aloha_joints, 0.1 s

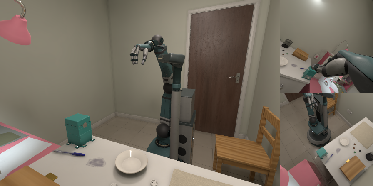R joints -71 -18 49 83 3, 138 274 1286, 13 46 -88, 33 81 48, 2, tips 53 36 120, 21 52 124, 4 55 126. Torso joints 274. Camera -213 938 1295, 44 -87 -23, -90 -44 -2
[-1.235, -0.309, 0.858, 1.448, 0.053, 0.02, 0.053, 0.036, 0.120, 0.021, 0.052, 0.124, 0.004, 0.055, 0.126, 0.274]

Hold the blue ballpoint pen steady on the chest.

[-1.209, -0.280, 0.886, 1.398, 0.045, 0.02, 0.053, 0.036, 0.120, 0.021, 0.052, 0.124, 0.004, 0.055, 0.125, 0.274]
